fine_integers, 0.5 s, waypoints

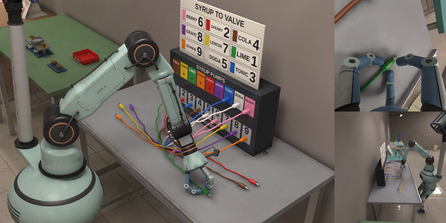R 372 -324 15, 0 -63 -78, -87 -38 30, 30, tips 0 -23 133, 19 11 132, -20 12 133. Base. Camera -477 -1204 1101, 52 68 -52, 79 -61 0
37235,-32409,1502,21751,-12770,4508,2960,0,-2309,13294,1932,1132,13233,-1956,1197,13270,0,0,0

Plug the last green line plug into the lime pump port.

37300,-31265,5396,22172,-13053,4304,2915,0,-2349,13307,1953,1156,13249,-1978,1245,13256,3,-4,-1
